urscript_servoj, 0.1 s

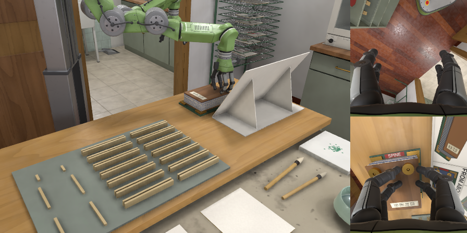R joints -3 31 47 7 33 -104 98, 643 -165 84, 0 0 -100, 46 -89 0, 32, tips 19 -24 147, 18 24 146, -18 24 146, -18 -23 146. L joints 24 -26 88 50 61 -148 17, 438 354 169, 0 -1 -100, -94 33 0, 126, tips 19 74 147, 18 -74 147, -18 -74 147, -18 74 147. Torso joints 799. Base. Camera 352 -1447 651, 5 87 -49, 100 -5 2
servoj([-0.0572, 0.5458, 0.8276, 0.1292, 0.5687, -1.8140, 1.7179]) # right
rq_move(191) # right
set_thumb([0.019, -0.024, 0.147]) # right
set_index([0.018, 0.024, 0.146]) # right
set_middle([-0.018, 0.024, 0.146]) # right
set_ring([-0.018, -0.023, 0.146]) # right
servoj([0.4176, -0.4457, 1.5315, 0.8800, 1.0562, -2.5840, 0.2943]) # left
rq_move(0) # left
set_thumb([0.019, 0.074, 0.147]) # left
set_index([0.018, -0.074, 0.147]) # left
set_middle([-0.018, -0.074, 0.147]) # left
set_ring([-0.018, 0.074, 0.147]) # left
set_torso([0.799])
set_base([0.000, 0.000, 0.0000])

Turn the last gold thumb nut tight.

servoj([-0.0452, 0.5862, 0.7342, 0.1968, 0.5778, -1.8359, 1.1954]) # right
rq_move(208) # right
set_thumb([0.019, -0.017, 0.146]) # right
set_index([0.018, 0.019, 0.146]) # right
set_middle([-0.018, 0.018, 0.146]) # right
set_ring([-0.018, -0.018, 0.146]) # right
servoj([0.4174, -0.4445, 1.5304, 0.8796, 1.0557, -2.5836, 0.2940]) # left
set_middle([-0.018, -0.073, 0.147]) # left
set_ring([-0.018, 0.074, 0.146]) # left
set_base([0.000, 0.000, 0.0002])
